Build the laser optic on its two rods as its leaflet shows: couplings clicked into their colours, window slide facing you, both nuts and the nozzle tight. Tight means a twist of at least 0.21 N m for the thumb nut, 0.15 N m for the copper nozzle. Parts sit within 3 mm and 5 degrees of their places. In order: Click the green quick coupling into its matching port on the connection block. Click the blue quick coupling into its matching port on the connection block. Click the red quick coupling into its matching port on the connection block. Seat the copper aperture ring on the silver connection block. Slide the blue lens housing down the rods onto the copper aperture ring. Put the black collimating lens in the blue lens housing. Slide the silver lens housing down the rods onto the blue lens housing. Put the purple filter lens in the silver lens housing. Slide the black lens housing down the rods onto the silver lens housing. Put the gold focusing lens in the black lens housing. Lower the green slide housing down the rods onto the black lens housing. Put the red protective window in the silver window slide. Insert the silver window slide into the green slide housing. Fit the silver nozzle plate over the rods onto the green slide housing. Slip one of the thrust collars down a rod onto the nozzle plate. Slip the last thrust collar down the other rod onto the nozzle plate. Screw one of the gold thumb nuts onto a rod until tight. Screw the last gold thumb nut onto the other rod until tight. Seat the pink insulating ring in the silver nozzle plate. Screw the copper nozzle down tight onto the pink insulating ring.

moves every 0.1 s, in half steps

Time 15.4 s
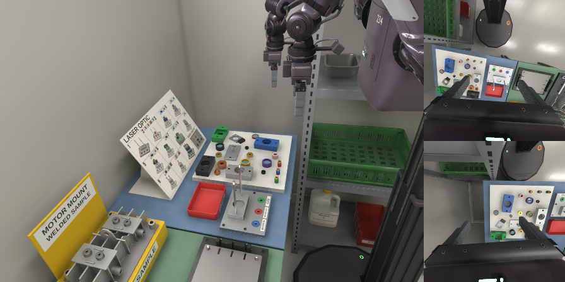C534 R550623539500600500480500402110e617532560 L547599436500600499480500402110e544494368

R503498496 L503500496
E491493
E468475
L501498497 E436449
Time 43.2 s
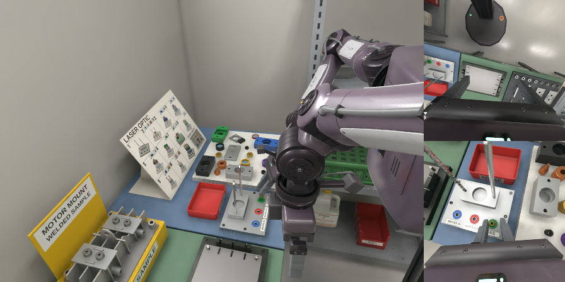C534 R522684443450587499499500600025e596579494 L522622339501600499487499401110e541518274

R530486544500512500500
R540494559500518500500
R548496572500522500500
R554498580500524500500
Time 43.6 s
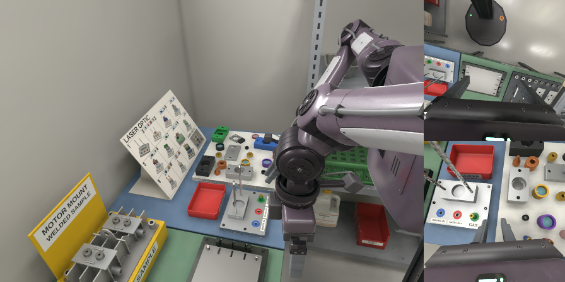C534 R531683457451587506513500599028e608573493 L522622339501600499487499401110e541518274

R554498580501524501500e563470488
R551498572501520501500
R540496559500518500500
R530498541500514500500
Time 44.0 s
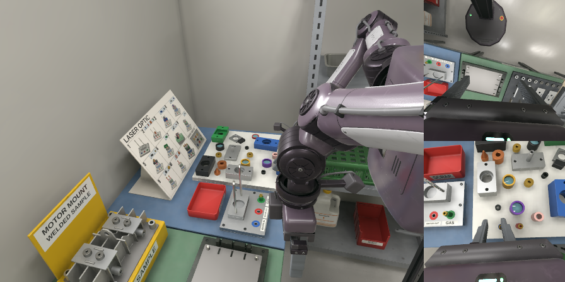C534 R541682472452587514528500596028e620567490 L522622339500600499487500401110e541518274

R519498526500508500500
hold
R504498501
hold
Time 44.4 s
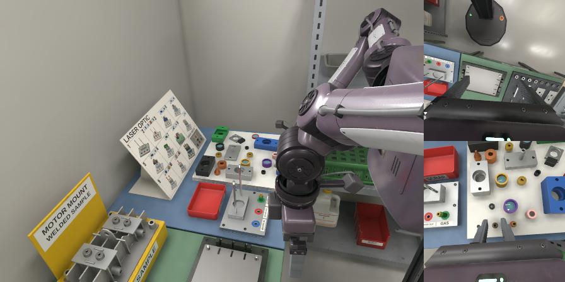C534 R542682475452587515530500595028e622565489 L522622339501600499487499401110e541518274

hold
R501510499
R501524499
R500534497
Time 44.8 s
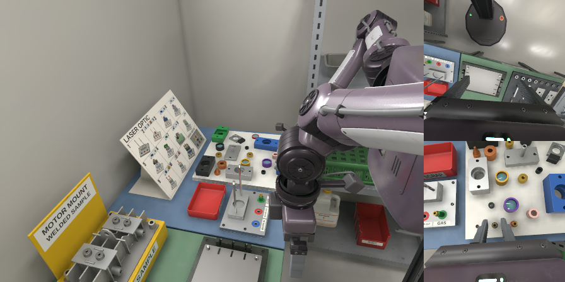C534 R542685475452587515530500595028e620567490 L522622339500600499487500401110e541518274

R500536497
R501530499
R504520498
R503510497
